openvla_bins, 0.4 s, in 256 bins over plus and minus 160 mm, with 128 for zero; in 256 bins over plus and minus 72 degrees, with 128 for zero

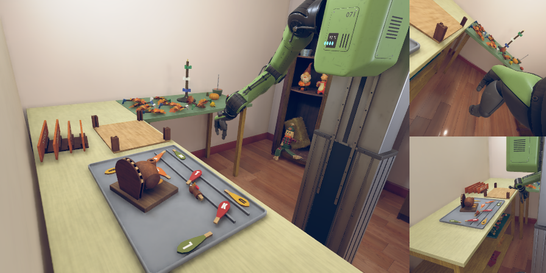R 79 -9 1173, 1 89 45, -44 -40 80, 25, tips 15 19 124, 15 74 126, 6 44 75, -10 40 66. Base. Camera 495, 6 -93 -37

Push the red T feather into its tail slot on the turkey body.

127 128 128 128 128 128 66 128 128 128 128 128 128 128 128 128 128 128 128 128 128 140
